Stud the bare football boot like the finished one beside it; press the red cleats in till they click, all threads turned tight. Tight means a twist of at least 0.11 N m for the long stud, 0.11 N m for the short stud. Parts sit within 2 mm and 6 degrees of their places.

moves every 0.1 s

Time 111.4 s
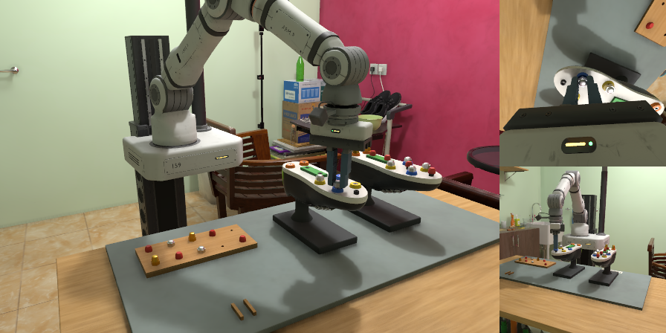C517 R546563431500600500424500565014e490466495

R500503500500552501500
R500503500500552501500
R500503500500552501500
R500503500500552501500
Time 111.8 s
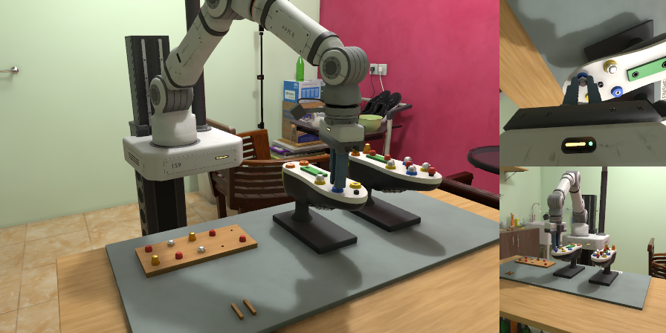C517 R546563431500600500491500600014e490466496

R500503499500552501500
R500503499501552501500
R500503499501553501500
R500503499500553501500
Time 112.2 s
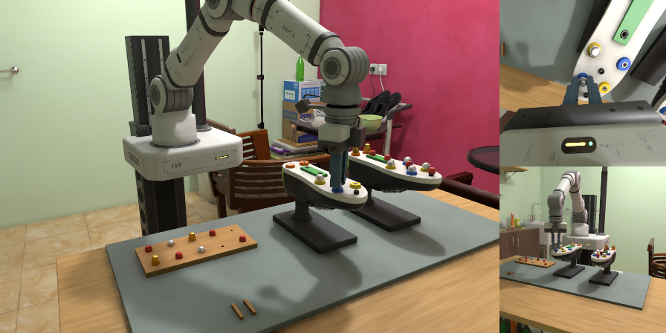C517 R546563432500600500563500577014e490466495

R500502499500552501500
R500502499500552501500
R500502499500552501500
R500502499500552501500
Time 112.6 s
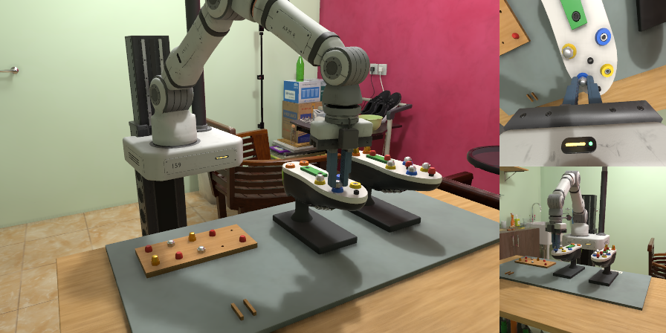C517 R546563432500600501599500511014e490466495

R500502499500552501500
R500502499499552501500
R500502499499552501500
R500502499500553501500
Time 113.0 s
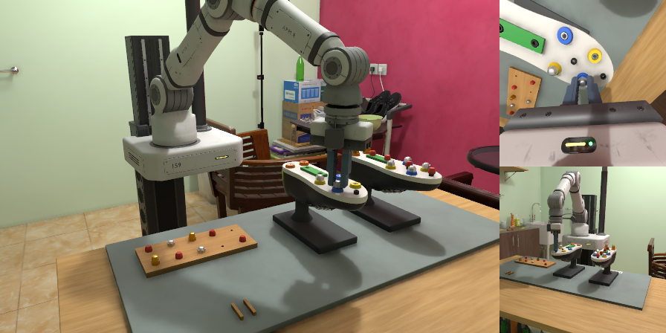C517 R546563432500600500579500438014e490466496

R500502499500553500500
R500502499500552501500
R500502499500552501500
R500502499500552501500
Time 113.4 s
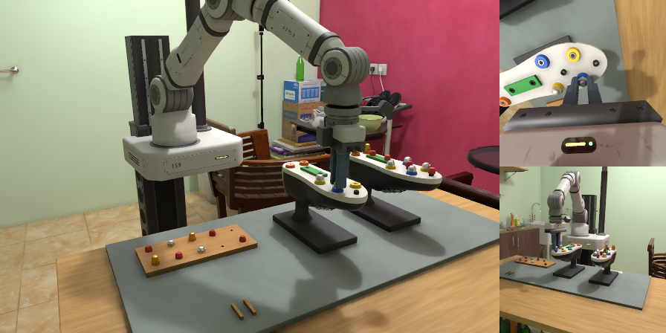C517 R546563431500600500513500401014e490466495

R499502499500552501500
R499502500500550501500
R499502500500538501500
R499501500500523501500
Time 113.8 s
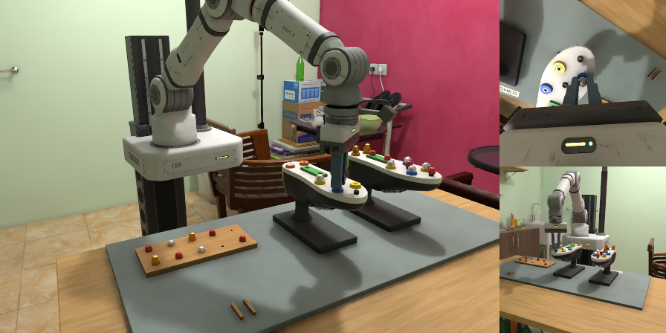C517 R546563431500600500447500415014e490466495

R499501500500511501500
hold
hold
R499501500500500500510
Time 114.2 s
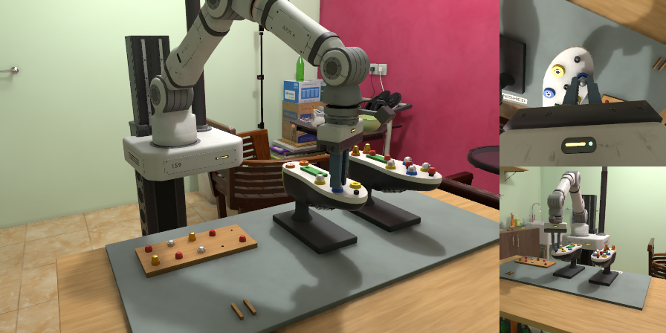C517 R546563431500600500439500421014e490466495

R499501500500500500508
hold
R500500500
R500500500500496500500
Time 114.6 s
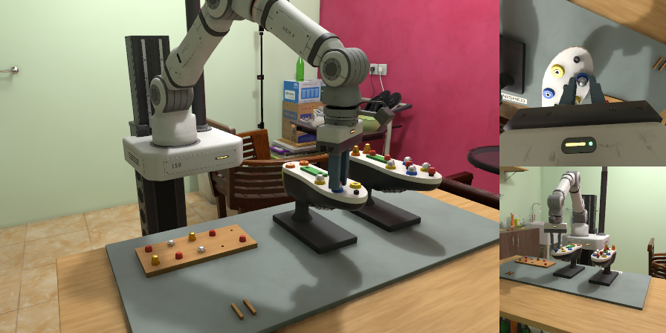C517 R546563431500600500439500420022e490466495

R500500500500478500500
R500499500500458500500
R500499500500448499500
R500499500500447499500
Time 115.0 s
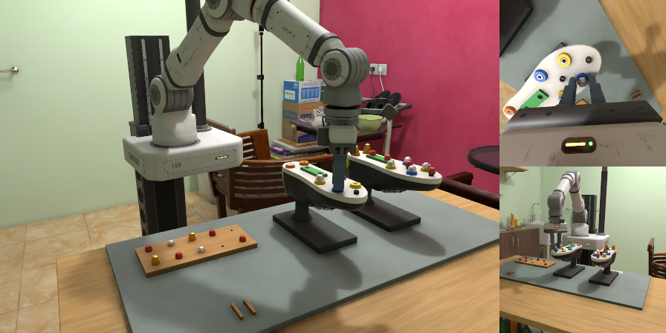C517 R546563431500600500497500400022e490466495

R500500500500447499500
R500500501500446500500
R500500501500446500500
R500500500500447499500
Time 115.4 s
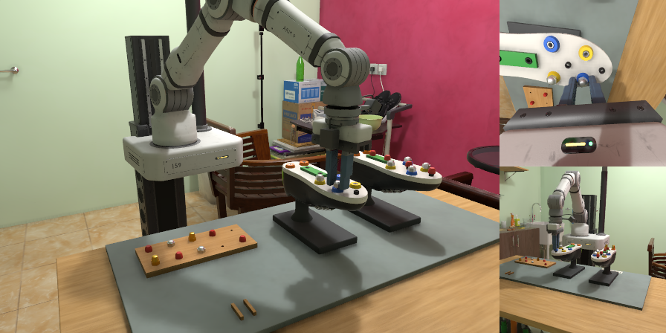C517 R546563431500600500570500429022e490466495

R500500500500447499500
R499499500500446499500
R500499500500446500500
R500500500500447500500
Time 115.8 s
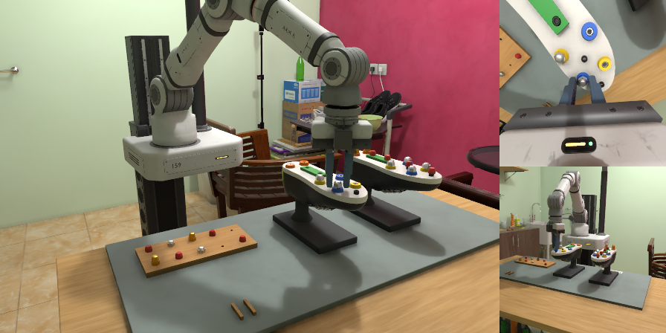C517 R546563431500600500600500501022e490466495

R500500500500447499500
R500500500500447499500
R500499500500446500500
R500500501500446500500
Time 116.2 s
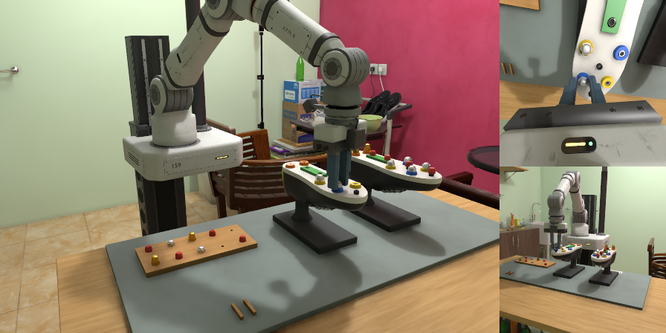C517 R546563431500600500568500573022e490466495

R500500500500447499500
R499500500500447499500
R500500500500447500500
R500500500500446500500
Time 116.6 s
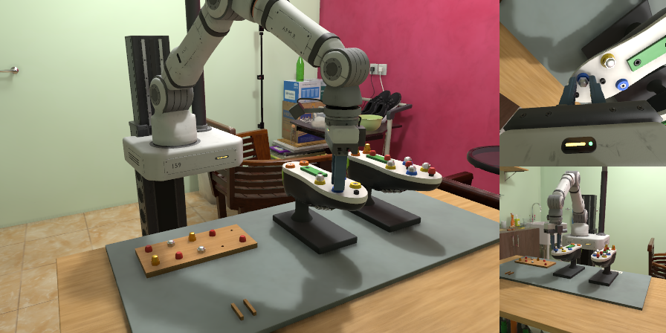C517 R546563431500600500495500600022e490466495

R500499500500446499500
R499499500500447499500
R500499500500447499500
R500500501500446499500
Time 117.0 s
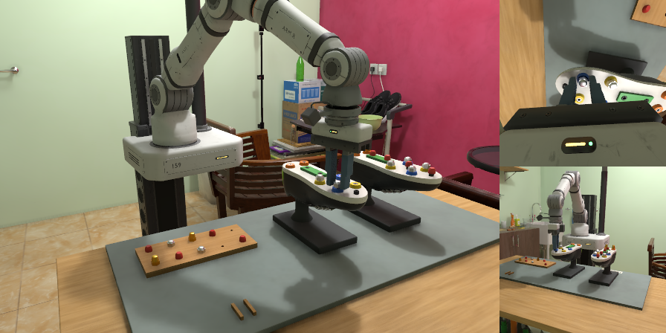C517 R546563431500600500424500566022e490466495

R500500500500446500500
R500500500499450500500
R500500500500469499500
hold
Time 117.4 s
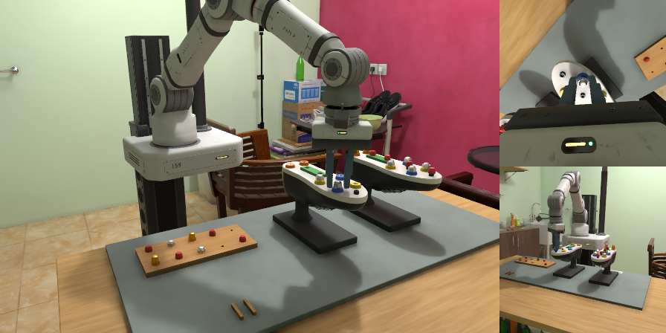C517 R546563431500600500401500513022e490466495

R499499500500499500500
R500500501500500500478
hold
R500500500
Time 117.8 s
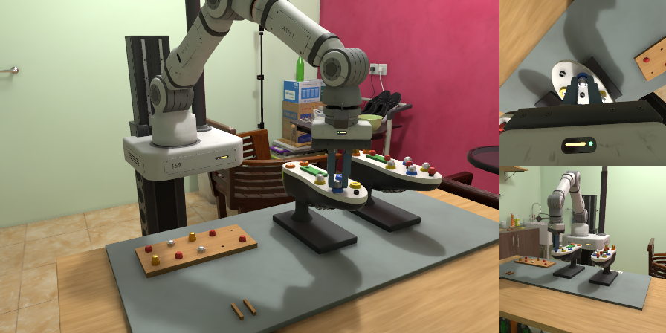C517 R546563431500600501401500513015e490466495

hold
hold
hold
R500500500500522501500
R500500500500545501500
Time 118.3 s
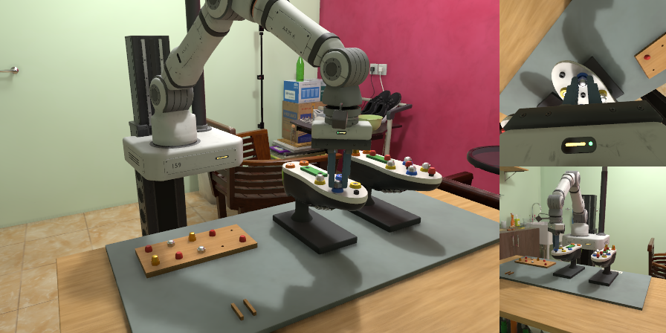C517 R546563431500600501403500526014e490466495

R500500500500553501500
R500500500500553501500
R500500500500553501500
R500500500500554501500
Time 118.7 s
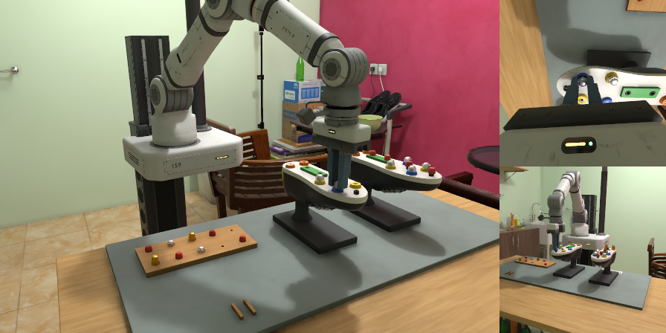C517 R546563431501600500451500587014e490466495

R500499500500554501500
R500499500500553501500
R500499500500553501500
R500499500500554501500
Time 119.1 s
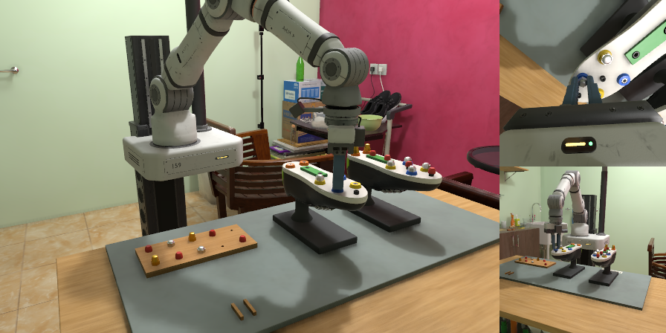C517 R546563431500600500529500596014e490466496

R500499500500554501500
R500499500500553501500
R500499500500553500500
R500499500500554500500
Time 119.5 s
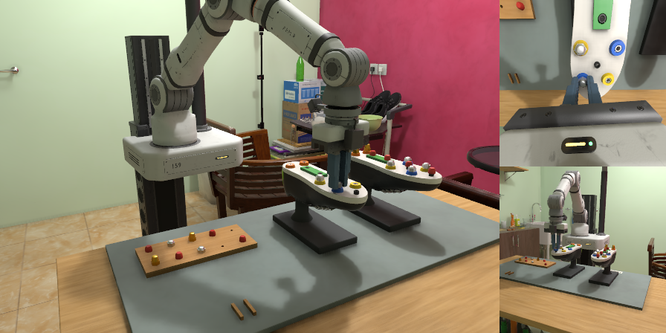C517 R546563431500600500589500545014e490466496

R500499500500554500500
R500499500500553501500
R500499500500553501500
R500499500500554501500
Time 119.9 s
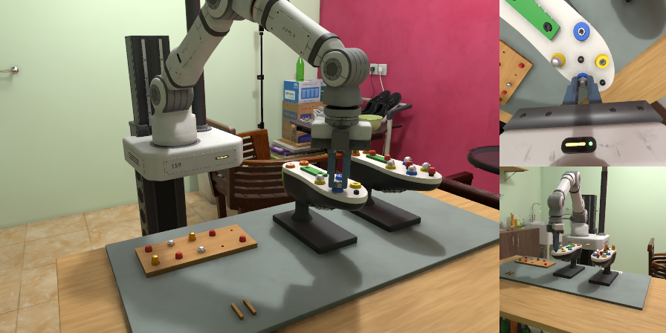C517 R546563431500600500594500467014e490466496

R500499500500554500500
R500499500500553500500
R500499500500553501500
R500499500500554501500
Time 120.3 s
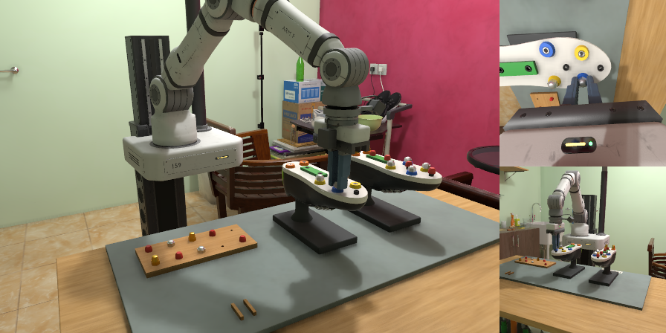C517 R546563431500600500542500409014e490466496

R500499500500554501500
R500499500500553501500
R500499500500553501500
R500499500500550500510
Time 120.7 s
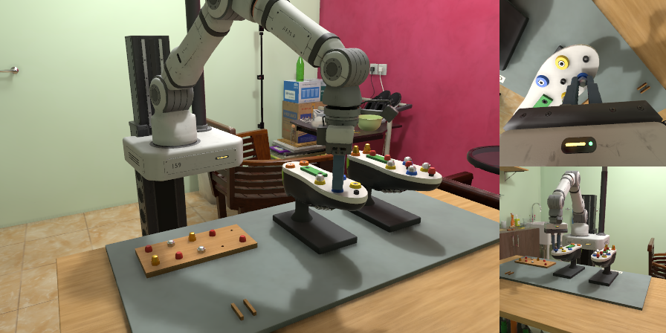C517 R546564431500600500463500407014e490466495

R500499500500532500507
hold
hold
R499500500500496500500
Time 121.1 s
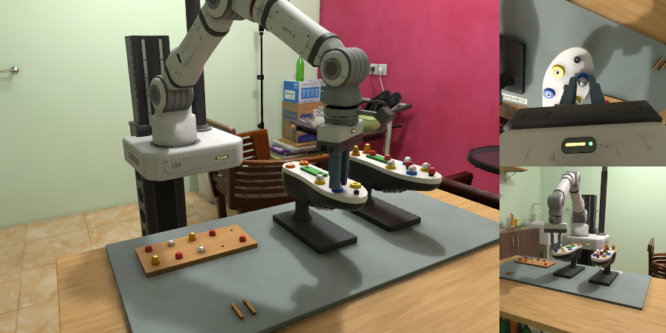C517 R546563431500600500439500421021e490466495

R499500500500478500500
R500500500500458500500
R500500500500448500500
R500500500500446499500
